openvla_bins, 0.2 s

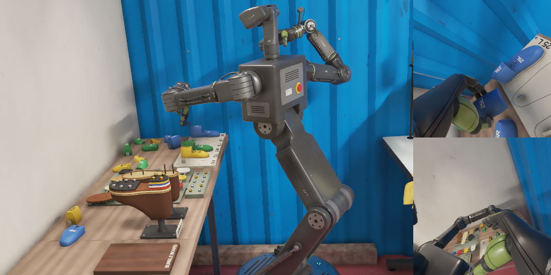R 306 -431 2074, -43 65 -63, -88 -14 46, 96, tips 15 -12 123, 21 106 124, 4 106 125, -13 107 122, -28 104 102. L -125 -83 2343, -17 94 31, -10 29 -95, 40, tips 15 -18 124, 24 -74 125, 7 -73 125, -10 -43 56, -22 -42 51. Base. Camera 694, -9 -95 -29

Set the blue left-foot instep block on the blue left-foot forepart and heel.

128 128 128 128 128 128 255 128 128 128 128 128 128 128 128 128 128 128 128 128 128 128 158 114 145 127 134 130 67 128 128 128 128 128 128 128 128 128 128 128 128 128 128 128 128 128 128
